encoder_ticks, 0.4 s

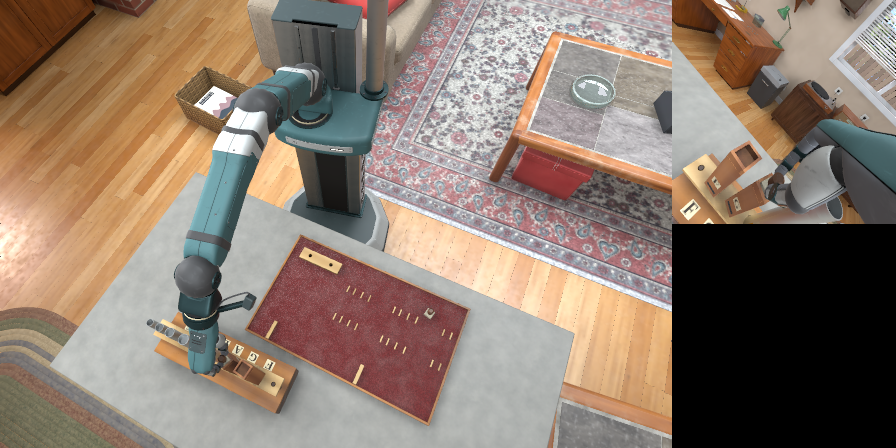R joints 0 49 51 44 3, 806 20 278, -3 3 -100, 100 -4 -3, 4, tips 15 33 125, 16 59 125, 6 44 66. Torso joints 700. Base. Camera 861 331 1154, -42 -15 -89, -24 97 -5
2045,2608,2632,2548,2083,4,15,33,125,16,59,125,6,44,66,700,0,0,2048

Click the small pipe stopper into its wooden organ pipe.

2038,2595,2660,2512,1957,0,16,39,123,17,53,124,6,44,65,700,0,0,2048
